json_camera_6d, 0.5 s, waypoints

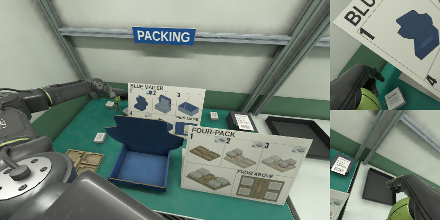R 555 56 281, 0 71 71, 45 -63 63, 96, tips 15 -12 123, 21 106 124, 4 106 125, -13 107 122, -28 104 102. L -261 -33 759, -1 71 71, -60 56 -57, 54, tips 15 0 124, 15 -94 125, 6 -44 74, -10 -40 66, -21 -39 60. Base. Camera 627, 0 -71 -71
{"right": {"position": [0.555, 0.056, 0.281], "rotation": [-0.894, -0.317, 0.316, 0.447, -0.634, 0.631], "gripper": 0.096, "thumb": [0.015, -0.012, 0.123], "index": [0.021, 0.106, 0.124], "middle": [0.004, 0.106, 0.125], "ring": [-0.013, 0.107, 0.122], "little": [-0.028, 0.104, 0.102]}, "left": {"position": [-0.261, -0.033, 0.759], "rotation": [0.801, 0.427, -0.420, -0.599, 0.561, -0.571], "gripper": 0.054, "thumb": [0.015, 0.000, 0.124], "index": [0.015, -0.094, 0.125], "middle": [0.006, -0.044, 0.074], "ring": [-0.010, -0.040, 0.066], "little": [-0.021, -0.039, 0.060]}, "base": [0.000, 0.000, 0.000]}

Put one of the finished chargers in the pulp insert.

{"right": {"position": [0.555, 0.056, 0.282], "rotation": [-0.894, -0.317, 0.316, 0.447, -0.632, 0.633], "gripper": 0.096, "thumb": [0.015, -0.012, 0.123], "index": [0.021, 0.106, 0.124], "middle": [0.004, 0.106, 0.125], "ring": [-0.013, 0.107, 0.122], "little": [-0.028, 0.104, 0.102]}, "left": {"position": [-0.262, -0.027, 0.805], "rotation": [0.795, 0.434, -0.424, -0.607, 0.555, -0.569], "gripper": 0.053, "thumb": [0.015, 0.000, 0.124], "index": [0.016, -0.094, 0.125], "middle": [0.006, -0.044, 0.074], "ring": [-0.010, -0.040, 0.066], "little": [-0.021, -0.039, 0.060]}, "base": [0.000, 0.000, 0.000]}
